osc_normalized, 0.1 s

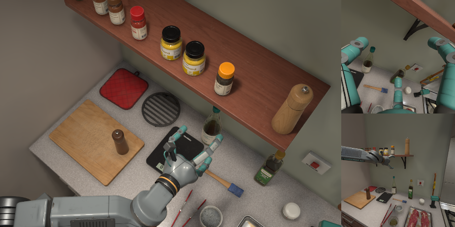R 607 -226 1460, 96 15 -22, 14 -99 -3, 116, tips 0 -66 147, 57 33 147, -57 33 146. Camera 291 -429 2341, 32 33 -89, 71 -70 -1

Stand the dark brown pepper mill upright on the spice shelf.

[-0.037, 0.074, -0.127, 0.010, -0.010, 0.070, -0.64, 0.000, 0.000, 0.000, 0.000, 0.000, 0.000, 0.000, 0.000, 0.000]
